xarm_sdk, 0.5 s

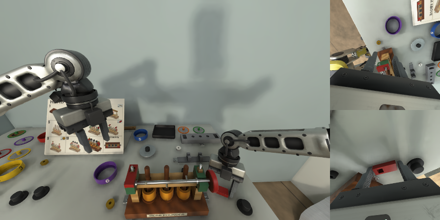R 428 -118 14, -26 5 -96, -21 -98 0, 69. L 319 280 250, 0 0 -100, 96 -27 0, 43. Base. Camera 129 23 477, 87 23 -44, 26 -97 0
right.set_servo_cartesian([427.9, -118.2, 14.2, 180.0, 15.2, -11.9])
right.set_gripper_position(536)
left.set_servo_cartesian([319.0, 279.9, 250.0, -179.9, 0.1, 74.4])
left.set_gripper_position(334)
base.move(0.0, 0.0, 0.0)

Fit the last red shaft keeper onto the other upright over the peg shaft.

right.set_servo_cartesian([426.9, -116.6, 14.7, 180.0, 15.2, -8.4])
right.set_gripper_position(395)
left.set_servo_cartesian([319.1, 279.9, 250.3, -179.9, 0.1, 74.4])
